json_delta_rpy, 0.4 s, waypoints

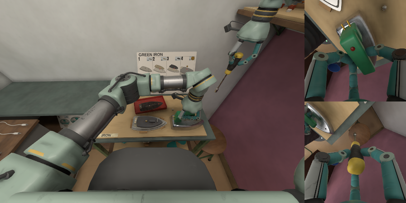R 559 -389 335, 0 0 -100, 34 -94 0, 25, tips 0 -19 144, 19 10 146, -18 10 146. L 410 -186 98, 0 0 -100, 100 1 0, 20, tips 0 31 135, 7 -9 128, -6 -9 129. Base. Camera 105 -4 562, 67 0 -75, 0 -100 0

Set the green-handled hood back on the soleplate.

{"right": {"position": {"x": 0.2, "y": 0.0, "z": -0.1}, "grip": 0.08, "thumb": {"thumb_x": 1.0, "thumb_y": 23.0, "thumb_z": -13.0}, "index": {"index_x": -38.8, "index_y": -17.3, "index_z": -30.0}, "middle": {"middle_x": 36.0, "middle_y": -17.1, "middle_z": -27.0}}, "left": {"position": {"x": 0.0, "y": 10.0, "z": 50.0}, "rotation": {"roll": 0.0, "pitch": -0.3, "yaw": 0.0}, "grip": 0.04, "thumb": {"thumb_x": 0.0, "thumb_y": -24.1, "thumb_z": -16.6}, "index": {"index_x": -11.4, "index_y": 16.6, "index_z": -13.9}, "middle": {"middle_x": 11.1, "middle_y": 18.1, "middle_z": -13.9}}, "base": {"forward": 0.1, "left": -0.2, "turn_left": 0.0}}
